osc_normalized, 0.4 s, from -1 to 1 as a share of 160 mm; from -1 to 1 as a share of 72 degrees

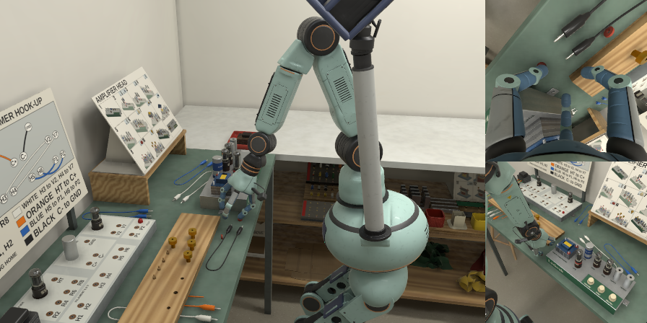R 338 175 896, 37 20 -91, 80 42 42, 58, tips 0 -40 148, 30 18 146, -31 18 146. Base. Camera -87 1375 1668, 27 -86 -42, -96 -29 -1

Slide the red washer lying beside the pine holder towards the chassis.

[0.007, 0.113, 0.085, -0.005, -0.003, -0.007, 0.20, 0.000, 0.074, -0.008, 0.000, 0.000, 0.000, 0.000, 0.000, 0.000, 0.003, 0.001, 0.000]
